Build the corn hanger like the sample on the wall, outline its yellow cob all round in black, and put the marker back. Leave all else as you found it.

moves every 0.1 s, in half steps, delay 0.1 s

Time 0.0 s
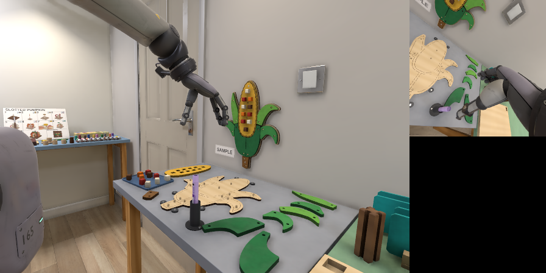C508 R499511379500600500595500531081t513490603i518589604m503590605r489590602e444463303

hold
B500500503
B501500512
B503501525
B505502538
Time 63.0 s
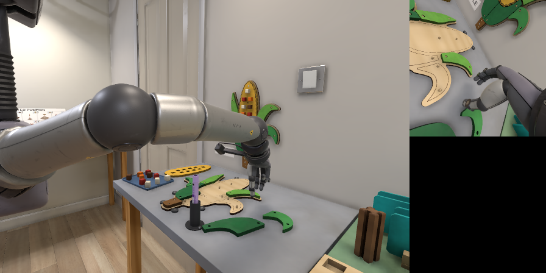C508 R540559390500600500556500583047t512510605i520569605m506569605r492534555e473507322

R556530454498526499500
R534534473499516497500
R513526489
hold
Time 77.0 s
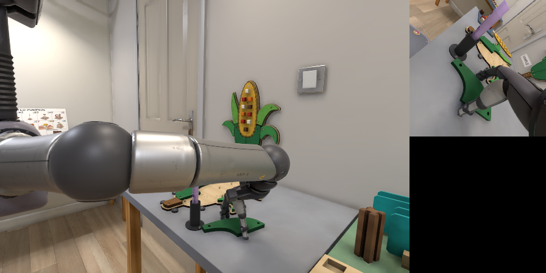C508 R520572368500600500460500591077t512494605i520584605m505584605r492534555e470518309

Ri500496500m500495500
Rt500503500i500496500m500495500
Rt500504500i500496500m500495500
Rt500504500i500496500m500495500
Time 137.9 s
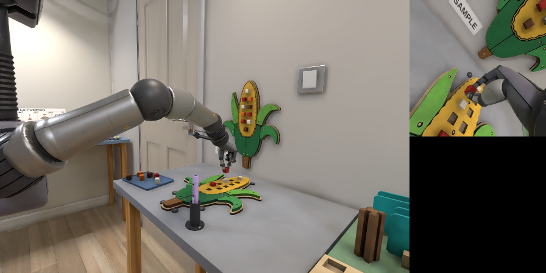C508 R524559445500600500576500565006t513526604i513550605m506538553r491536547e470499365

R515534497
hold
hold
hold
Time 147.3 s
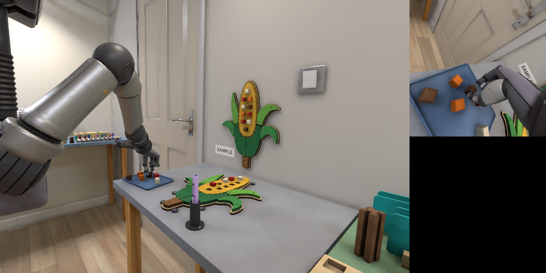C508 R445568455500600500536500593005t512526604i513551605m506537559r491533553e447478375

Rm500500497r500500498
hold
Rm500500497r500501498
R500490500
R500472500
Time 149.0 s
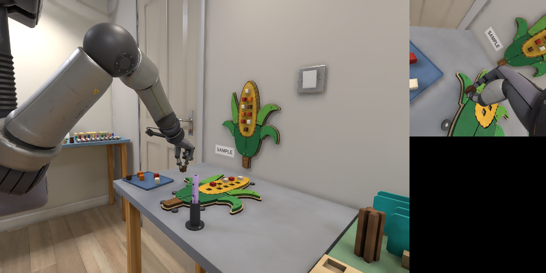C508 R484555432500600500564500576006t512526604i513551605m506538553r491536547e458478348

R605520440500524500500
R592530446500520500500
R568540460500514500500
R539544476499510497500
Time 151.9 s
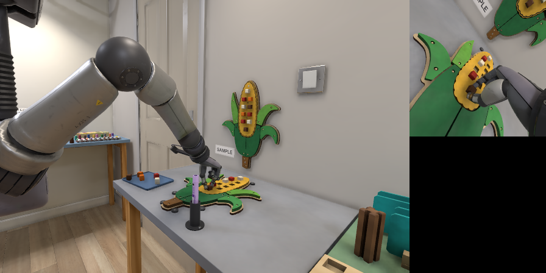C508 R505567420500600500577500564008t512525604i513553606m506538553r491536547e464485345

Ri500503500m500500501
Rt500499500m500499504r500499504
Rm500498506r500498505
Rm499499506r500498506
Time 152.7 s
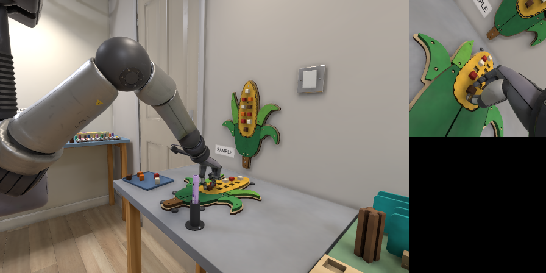C508 R505567420500600500577500564012t512522604i513557606m505536561r491534554e464485345

Rm500500501r500500501
R497492501
R497476501
R488458505501496498500
R466444511501490498500
R438444520500482500500
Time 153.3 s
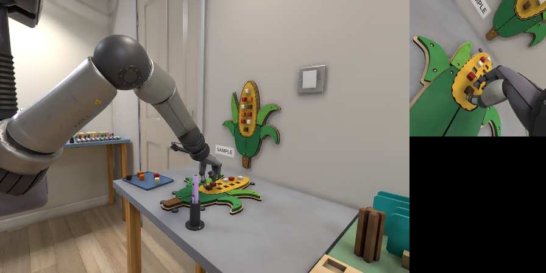C508 R505564420500600500577500564012t512522604i513557606m505536562r491534555e464484343

R410456529500474500500
R390472537500466500500e482482495
R379484540500460500500e486488501
R376488540500454500500
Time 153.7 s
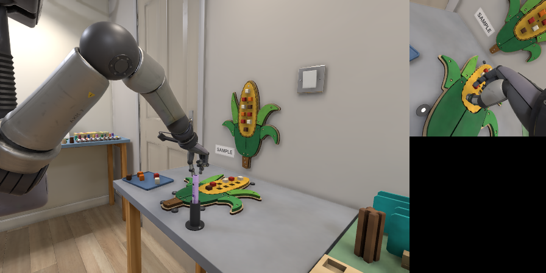C508 R492557425501600500567500574012t512522604i513557606m505536562r491534555e460480341

R376492540500452500500
R378496541500450500500
R378500541499448502500
R376504540499448502500e505504532
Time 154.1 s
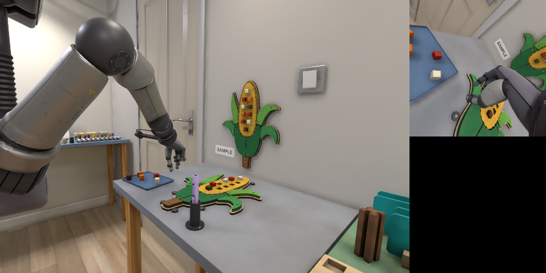C508 R472555432501600500545499590012t512522604i513557606m505536562r491534555e458478343

R376508540501450503500e505506540
R376510540502452501500e500504548
R378512541500456500500e493502558
R381512541500460500500
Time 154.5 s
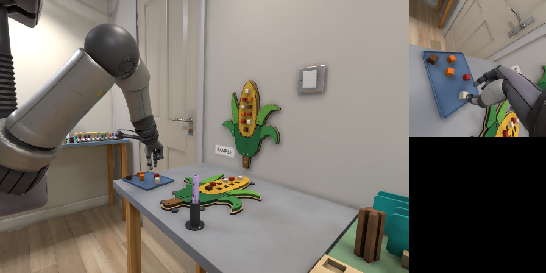C508 R451556439500600500516500599012t512522604i513557606m505536562r491534555e458478350

R392516538500466500500
R409520531501474503500
R435526521501484503500
R461528512499490502500
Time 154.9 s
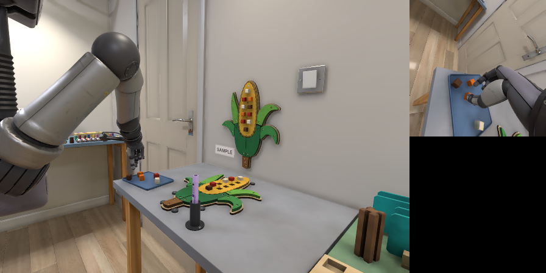C508 R432559445501600500495500600012t512522604i513557606m505536562r491534555e455478361

R484520505500496500500
R495510502
hold
hold
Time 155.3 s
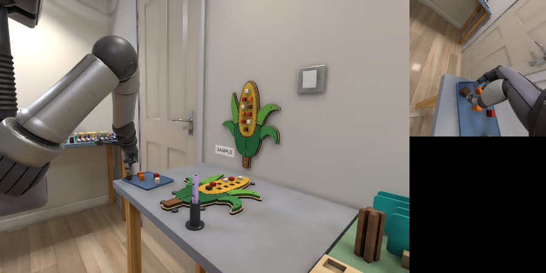C508 R427563447500600500491500600012t512522604i513557606m505536562r491534555e452477366

hold
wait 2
R499510502500498500500
R497522501e497504514
R497530501
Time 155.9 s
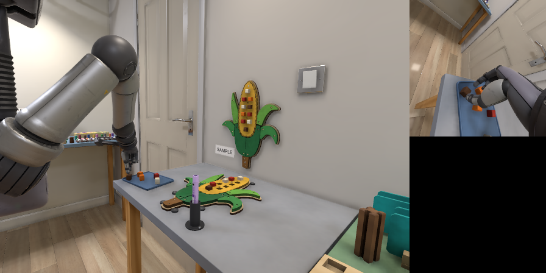C508 R427564447500600500490500600012t512522604i513557606m505536562r491534555e452477366

R498528499
R498518499
R498508499
hold
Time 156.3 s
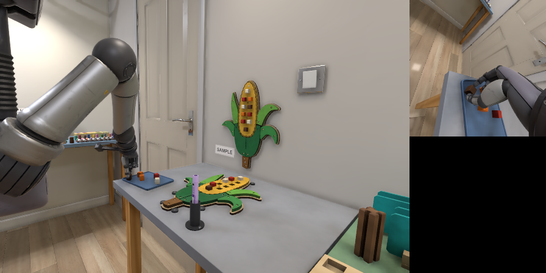C508 R427568447500600500490500599012t512522604i513557606m505536562r491534555e450477369

hold
Rt500504500i500495500
Ri500494500
Rt500504500i500494499
Rt500504500i500493499
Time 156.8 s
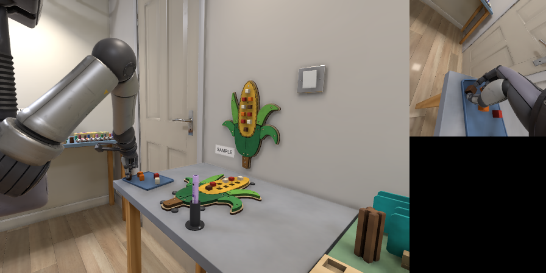C508 R427568447500600500490500599008t512525604i513553606m505536562r491534555e450477369

Rt501504499i501494498
Rt501510497i501490497m500500498r500500498
Rt502515495i503486495m500500497
Ri502487495r500500498
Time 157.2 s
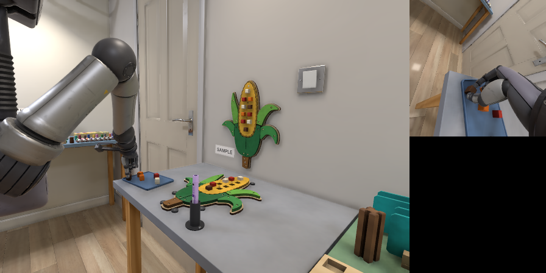C508 R427568447500600500490500599006t512525604i513550605m505536562r491534555e450477369

Ri502486495m500500497r500500498
Rr500500498
Rm500500497r500500498
hold
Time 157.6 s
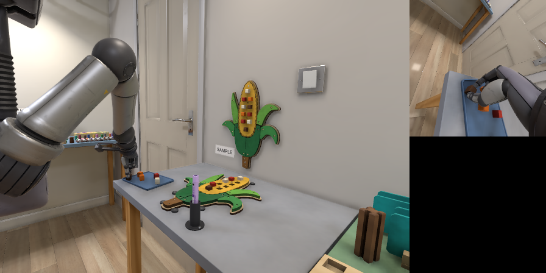C508 R427568447500600500490500599005t513526604i513550605m505537557r491534552e450477369

Rm500500497r500500498
R500490500
R500474500m500500498r500501498
R509452500500502500500
R525436496500506500500m500501498r500501498
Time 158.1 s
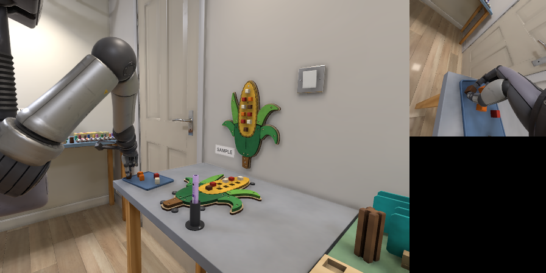C508 R427566447500600500490500599005t513526604i513550605m505537554r491535549e450477368

R552434493500514500500
R585448488500520500500
R609466486500526500500
R624480483500530500500e537520447
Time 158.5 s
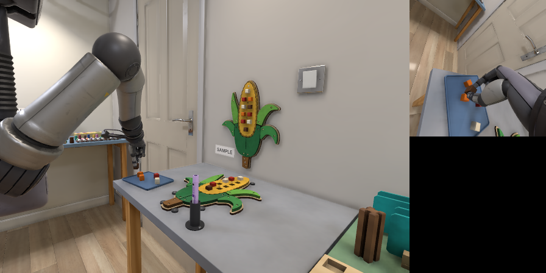C508 R437556446500600500498500600006t513526604i513550605m505538553r491535548e456478359

R627488482500534500500e530518455
R627490482500538500500e522516464
R626492484498540499500e514512471
R626492484498540499500e512510479
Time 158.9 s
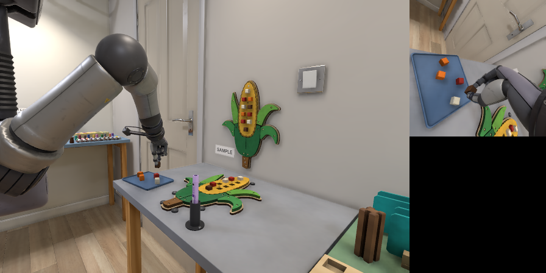C508 R459553442499600501519500598006t513526604i513550605m505538552r491535548e461482351

R626496484499542497500e510510487
R626500484501542498500
R626504484501542498500
R626506484500542500500
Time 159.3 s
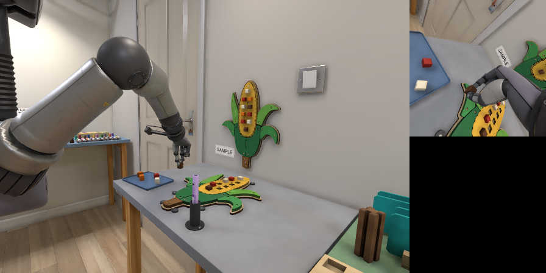C508 R481553439500600501542500591006t513526604i513550605m505538552r491535548e463484348

R626508484498540499500
R624510483498538499500
R624512483499536497500
R624512483501534498500e525538521
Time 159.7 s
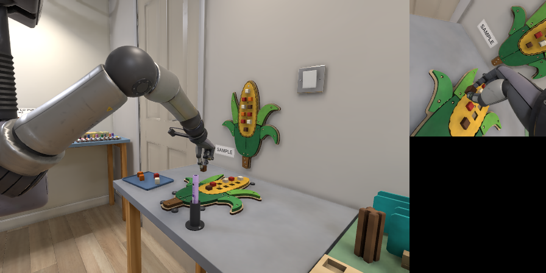C508 R503555436499600500562500578006t513526604i513550605m505538552r491535548e466487350

R616518485501530498500
R602528486501524498500
R575538489499516497500
R542542494499510497500
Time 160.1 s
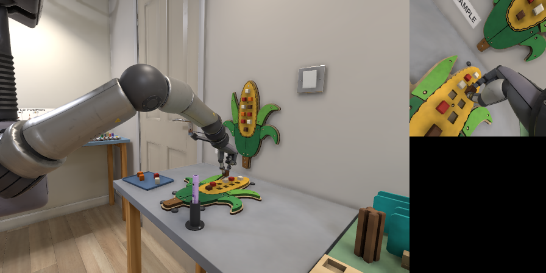C508 R523559433500600500574500567006t513526604i513550605m505538552r491535548e470494353

R517536498
R503520499500502500500
hold
hold
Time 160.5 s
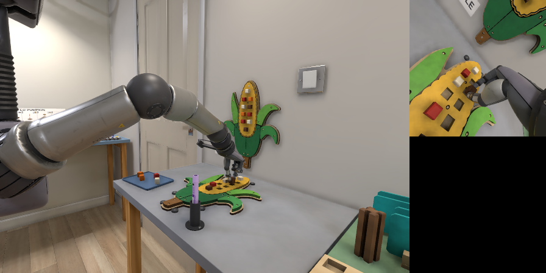C508 R527564433500600500576500564006t513526604i513550605m505538552r491535548e472497356

R497498501
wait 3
Rt500514496r500501499
hold
hold
R496496500
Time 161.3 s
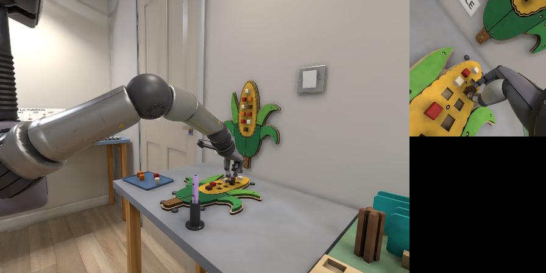C508 R527565433500600500576500564006t512526604i513550605m505538552r491536547e472497356

hold
hold
R497498501
hold
Rt503514495
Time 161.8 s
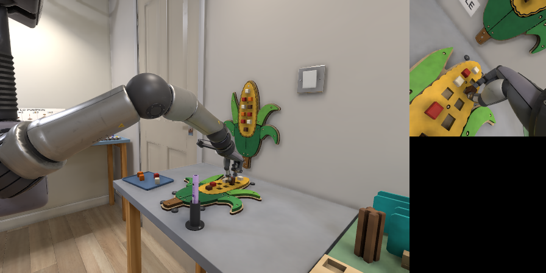C508 R527564433500600500577500564006t511526604i513550605m505538552r491536547e472497356

R499498502501502498500
R499500502503508499500
R499504502503510502500
R498508503
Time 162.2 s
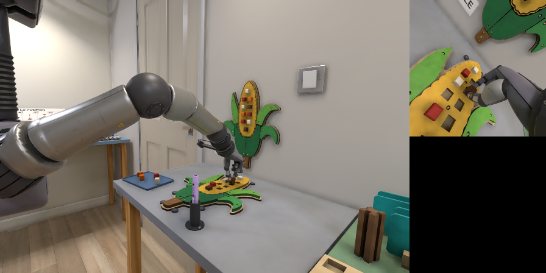C508 R527565433500600501578499562005t512526604i513550605m505538552r491536547e472497356

R499512502
R499512502
R497512501
hold
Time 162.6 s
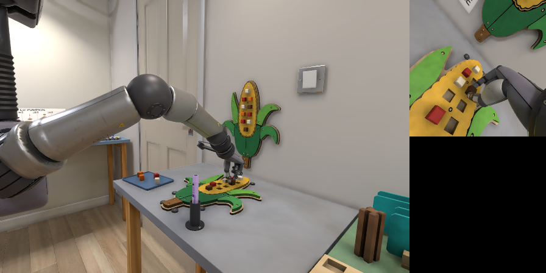C508 R527567433499600502579500561005t512526604i513550605m505538552r491536547e472497358

hold
hold
hold
Rt501509497i501491497
Rt500502500i500498500
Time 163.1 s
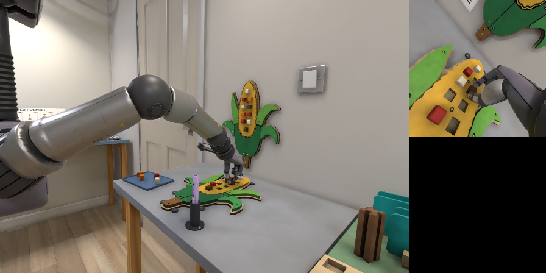C508 R527568433499600502579500561005t512526604i513550605m505538552r491536547e472498358

Rt500499500i500501500
Rt500498500i500502500
Rt501497500i500503500
hold
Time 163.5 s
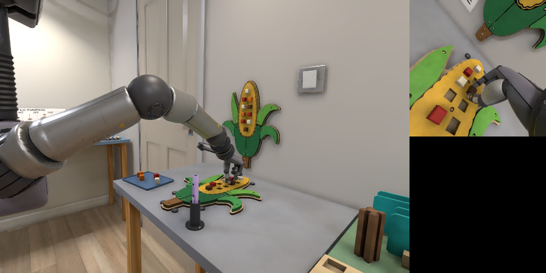C508 R527568433499600502579500561009t511524604i513552606m505538552r491536547e472498358

Rt500499500i499503500m500500501r500499501
Ri500502499m500500502r500499504
Rm500499506r500499504
Rt501500500i500501500m500499504r500499505
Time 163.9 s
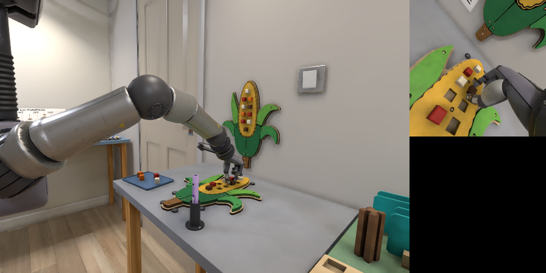C508 R527568433499600502579500561012t512522604i513555606m505538553r491535548e472498358

Rm500499506r500499504
Rr500499504
Rm500500504
hold
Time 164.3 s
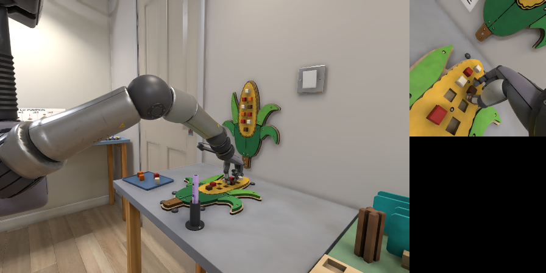C508 R527568433499600502579500561012t513522604i513557606m505536560r491534554e472498358

hold
R497478501
R493460501498498499500
R471442502499488497500
R443440503499478497500e492472461
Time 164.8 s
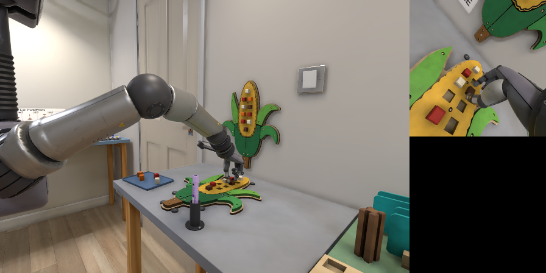C508 R527565433499600502579500561012t513522604i513557606m505536562r491534555e471497357

R412450505500464500500e492472449
R390466507500452500500e495480449
R378480509500442500500e496488450
R371490510498436499500e501500453
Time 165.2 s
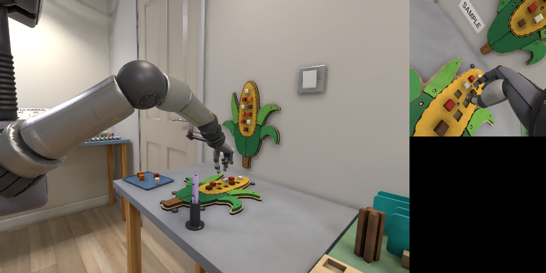C508 R515557434500600501567499574012t513522604i513557606m505536562r491534555e470492350

R371494510498432499500
R371498510498430499500
R372502508500430500500
R372506508499430502500
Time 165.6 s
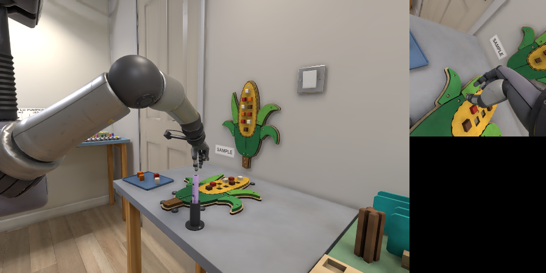C508 R493556436500600500534499594012t513522604i513557606m505536562r491534555e470492343

R372510508499434502500
R373512509500440500500
R383516508500450500500
R399518507500460500500
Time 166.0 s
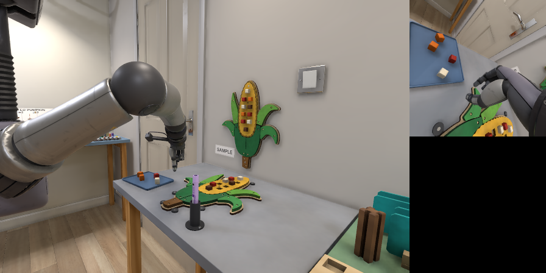C508 R471557437500600500495500600012t513522604i513557606m505536562r491534555e472495342

R428526505499474502500
R457530503499484502500e507512516
R478522502e507512508
hold
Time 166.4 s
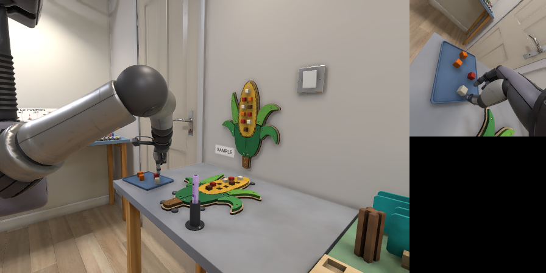C508 R458561438500600500476500597012t513522604i513557606m505536562r491534555e472496346

hold
R497500501
hold
hold
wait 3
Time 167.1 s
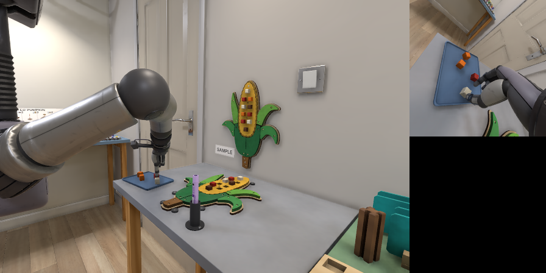C508 R457563438500600500475500597012t513522604i513557606m505536562r491534555e473497346

R499510502501496498500
R499522502501492498500
R500528500500492500500
R498528499
R497516501500498500500
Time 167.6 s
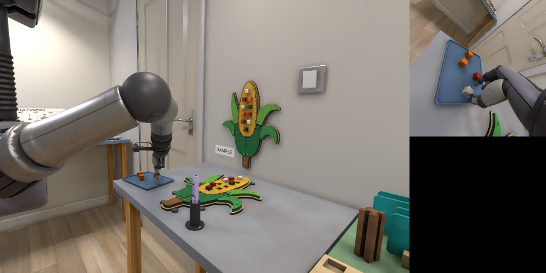C508 R457566438500600500472500596012t513522604i513557606m505536562r491534555e474499347

R497508501
hold
hold
hold
hold
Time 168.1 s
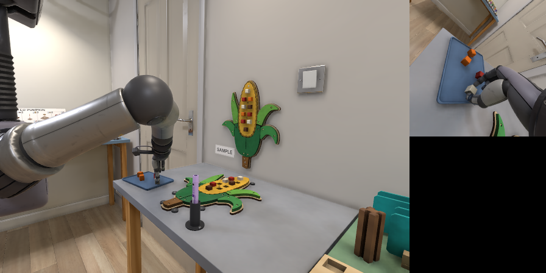C508 R457568438500600500471500596012t513522604i513557606m505536562r491534555e474500347

Rt500504500i501494500
hold
Ri500494500
Rt500499500
Rt500505499i500494498
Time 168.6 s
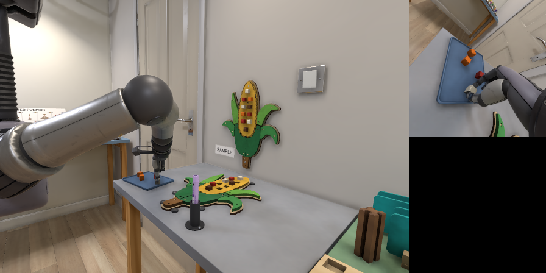C508 R457568438500600500471500596007t513525604i513552606m505536562r491534555e474500347

Rt501511497i502489496m500500498r500500498
Rt501515496i502487495m500500497
Rt501514495r500500498
Rt501515495i502487495m500500497r500500498
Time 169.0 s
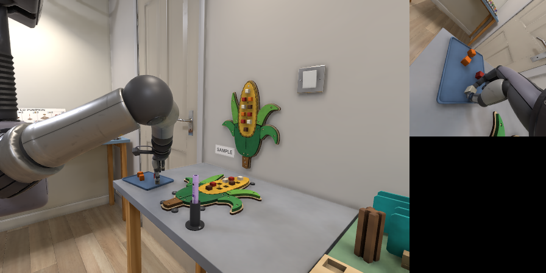C508 R457568438500600500471500596005t513525604i513550605m505536560r491534553e474500347

Rr500500498
Rt501514496m500500497r500500498
hold
Rm500500497r500501498
hold
R497496501
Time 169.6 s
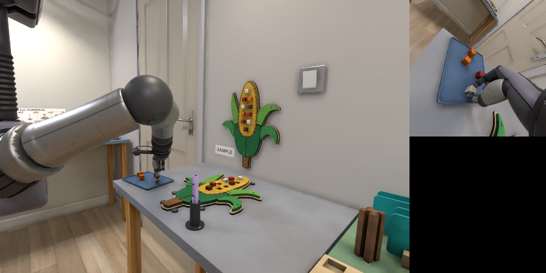C508 R457568438500600500471500596005t513526604i513550605m505537555r491535550e474500347

R497482501m500501498r500501498
R503462499500502500500
R519440495500512500500
R544430488500526500500
